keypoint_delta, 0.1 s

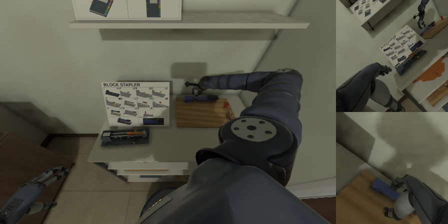R 202 566 640, 0 100 -1, 3 1 100, 52, tips 15 13 124, 24 80 125, 6 80 125, -10 40 66, -21 39 60. L -414 511 60, 7 91 42, -15 42 -89, 96, tips 15 12 123, 21 -106 124, 4 -106 125, -13 -107 122, -28 -104 102. Base. Head -41 49. Camera 1468, 0 76 65, 100 0 0

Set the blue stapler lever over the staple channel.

R544508526500501507500500498t500500500i500500500m500500500r500500500l500500500 L500500500 B500500500
